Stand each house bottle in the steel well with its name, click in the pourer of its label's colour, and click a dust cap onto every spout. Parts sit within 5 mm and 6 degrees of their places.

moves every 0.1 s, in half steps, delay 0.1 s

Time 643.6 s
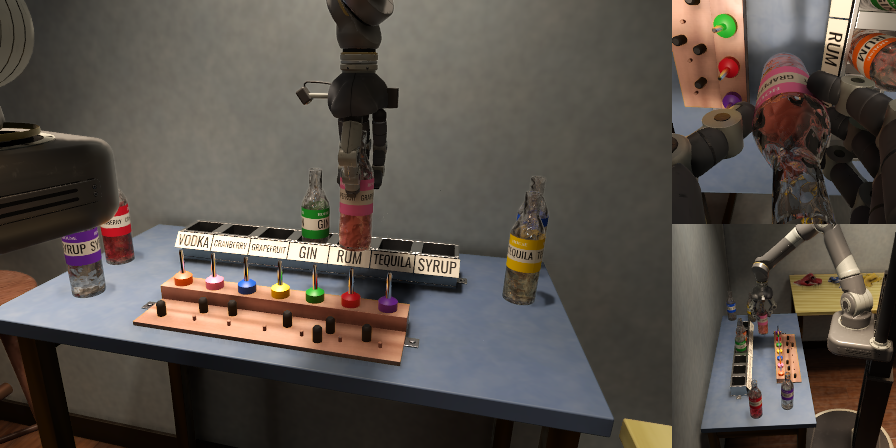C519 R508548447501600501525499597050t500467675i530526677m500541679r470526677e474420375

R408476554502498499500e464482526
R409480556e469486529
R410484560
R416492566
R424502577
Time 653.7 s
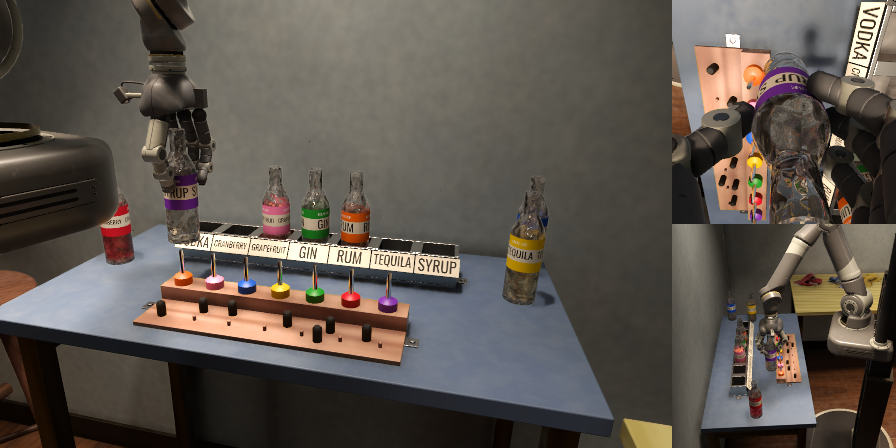C519 R434549456500600501524499597051t500467675i530525676m500541679r470527677e445408390

R604484503
R605488500
R606492498
R606496496501500497500
R605500494e542518487
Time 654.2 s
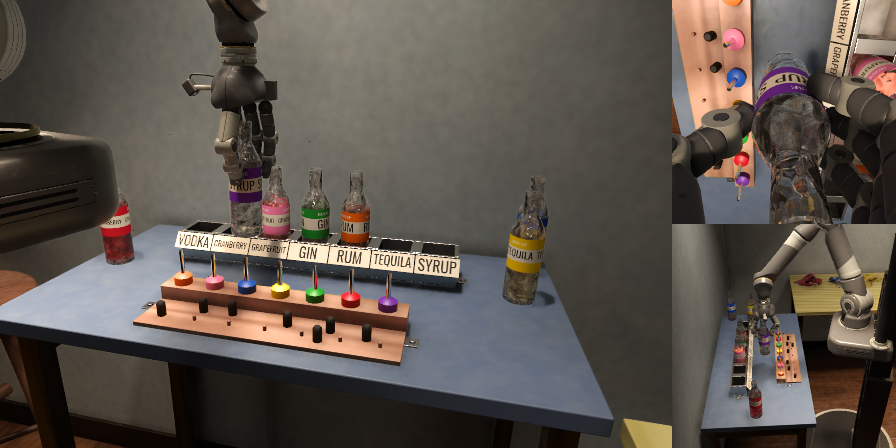C519 R463546456499600501524499597051t500467675i530525676m500541679r470527677e455410383

R605500494e546522487
R606498496
R604496498
R602496499
R606494502
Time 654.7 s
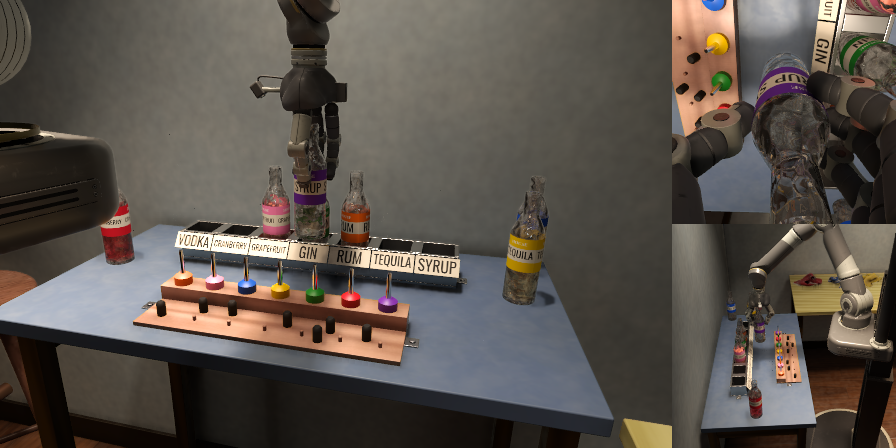C519 R493547455500600501524499597051t500467675i530525676m500541679r470527677e467416380

R606494504
R605496507
R604498511e547544502
R604502515503500497500e549550508
R603508520
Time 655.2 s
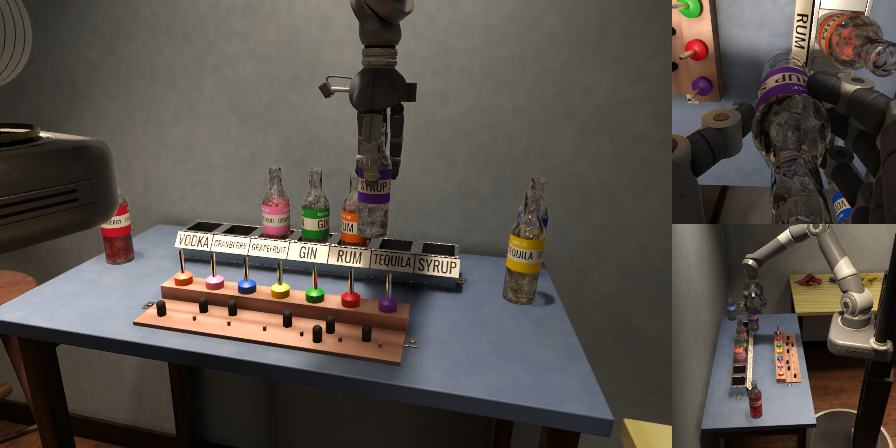C519 R522547457500600502524499597051t500467675i530525676m500541679r470527677e480427381

R600514525
R596520532
R590524532
R570520528
R547512521
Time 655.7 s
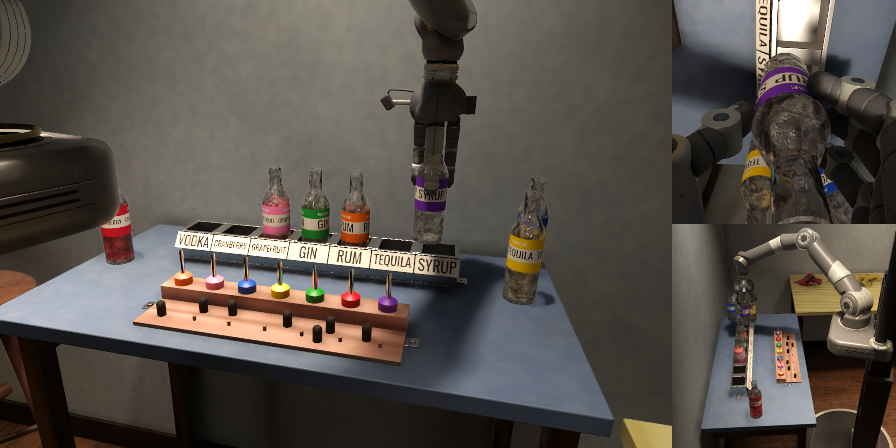C519 R549553465500600502524498597051t500467675i530525676m500541679r470527677e492445389

R521502512
R506498505
hold
hold
R499510498
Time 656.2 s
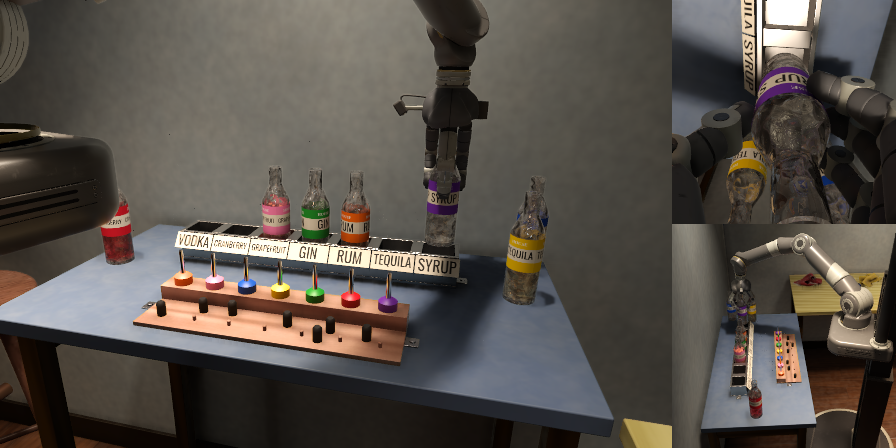C519 R554554467501600502524497597051t500467675i530525676m500541679r470527677e494452393

R499528498
R499548498
R500558500
R498554501
R498544501
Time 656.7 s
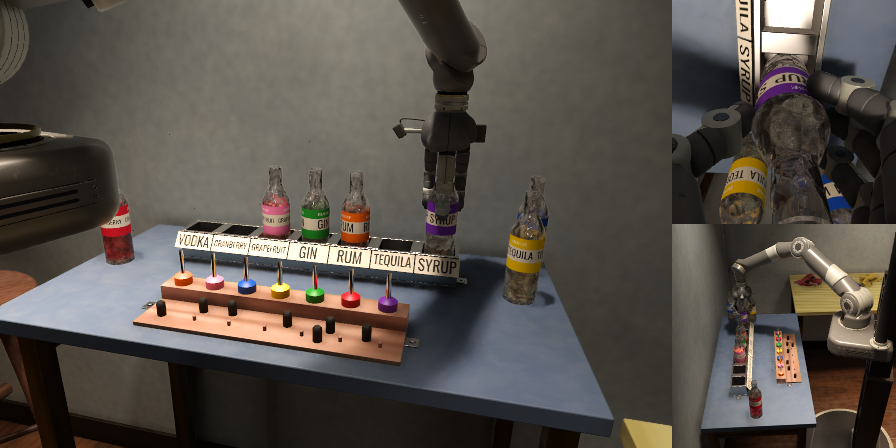C519 R554566467501600502524498597051t500467675i530525676m500541679r470527677e496456394

R500528500
R500514500
hold
R497498499
hold
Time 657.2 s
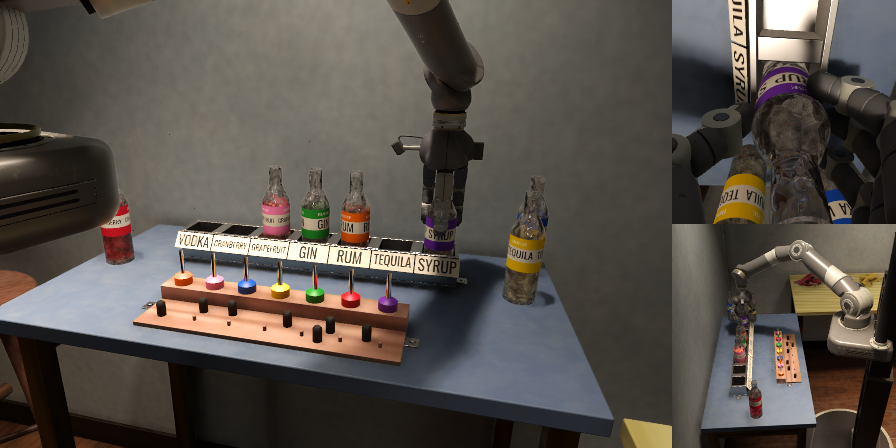C519 R554572467501600503524497597051t500467675i530525676m500541679r470527677e497460396

hold
R500500500t500510498i500498500m500488498r500496499
R500502500t500501500i500499500m500499500r500499500
Rt500499500i500502500m500502500r500502500e504502492
R499496498t500498500i500503500m500503500r500503500
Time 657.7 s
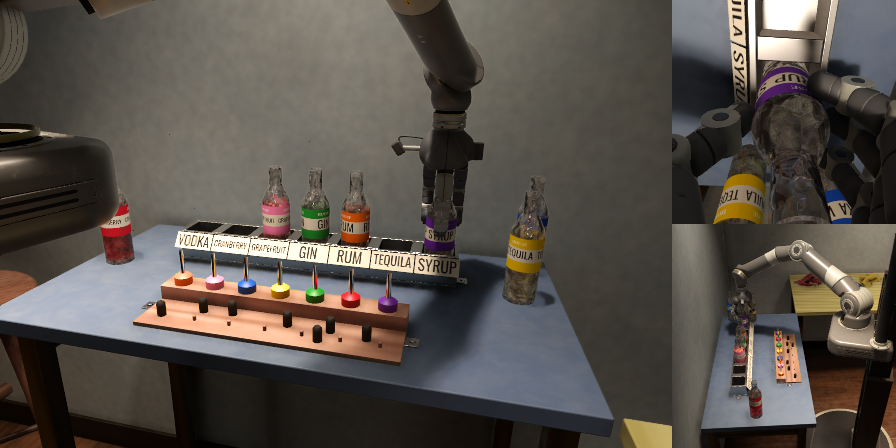C519 R554573467501600503524497597053t500465676i530526677m500542679r470527677e497460396

R501484497t500497500i500504500m500503500r500504500
R506468498t500492499i500513500m500507499r500512500
R521454493499496498500t500485500i500523501m500512500r500518501
R539446485499490496500t500487500i500518501m500508500
R558440477499488496500m500502499
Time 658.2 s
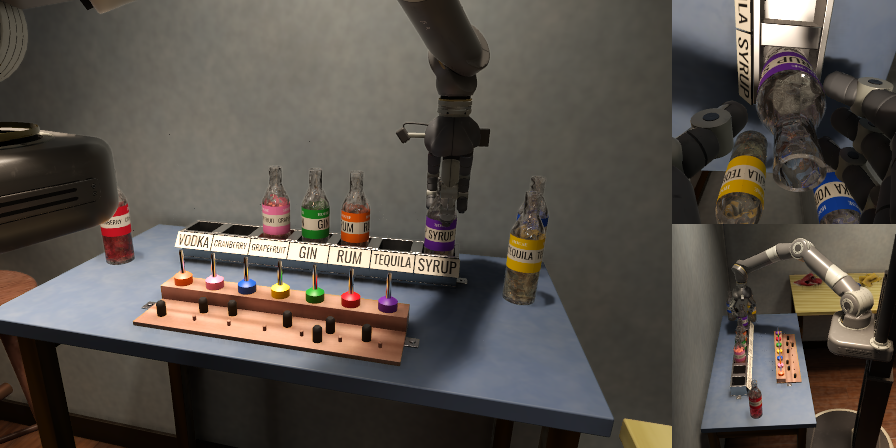C519 R557565466502600502521497598073t500456676i530543678m500552679r470542678e497458394

R566440469497486497500i500502500m500496499r500504500
R566446458496484495500
R566454452496484493500m500497500
R567458445498484492500
R563464447498484494500
